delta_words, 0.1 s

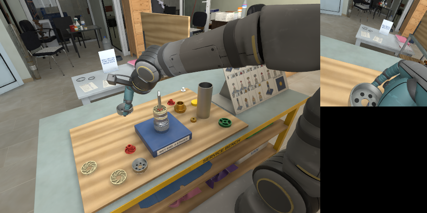R -132 292 447, -42 91 -7, -17 0 98, 32, tips 13 8 105, 13 67 105, 5 37 53. Base. Camera 1273, -4 56 83, 100 7 0

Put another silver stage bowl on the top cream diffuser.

R right 49 up 33 away 28 tipaway 0 close 15t501510499i501492499m500500501 B500500500
